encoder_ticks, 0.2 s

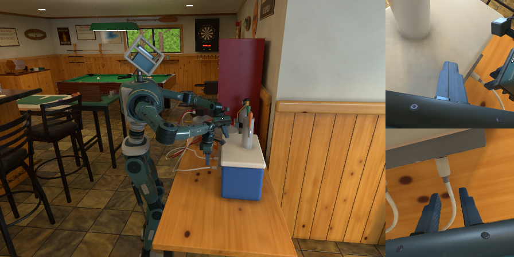R joints 65 70 -81 113 77 -80 59, 392 -323 949, 1 1 -100, -27 -96 -1, 29. L joints 78 -7 -84 60 90 -42 -18, 518 -253 1071, 15 -75 -64, -98 -20 1, 0. Torso joints 487. Base. Camera 146 -1487 1605, 13 93 -36, 99 -14 -1
2789,2847,1127,3338,2919,1142,2722,29,2941,1969,1097,2736,3072,1568,1847,0,487,0,0,2048

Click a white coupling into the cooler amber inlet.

2790,2846,1127,3339,2919,1142,2724,29,2910,1952,1100,2705,3072,1589,1807,0,487,0,0,2048
